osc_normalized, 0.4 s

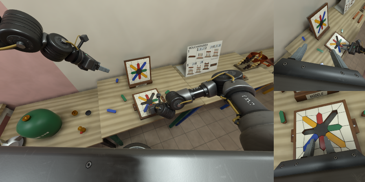R 454 -105 853, 57 24 -79, 39 -92 -1, 32. L 535 202 1155, 47 -43 -77, -67 -74 0, 80. Base. Head 1 53. Camera 124 1 1487, 60 1 -80, 2 -100 0

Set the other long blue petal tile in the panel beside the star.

[-0.064, 0.510, 0.106, 0.000, -0.011, 0.394, 0.34, 0.000, 0.000, 0.000, 0.000, 0.000, 0.000, -0.45, 0.000, 0.000, 0.000, 0.000, 0.000]
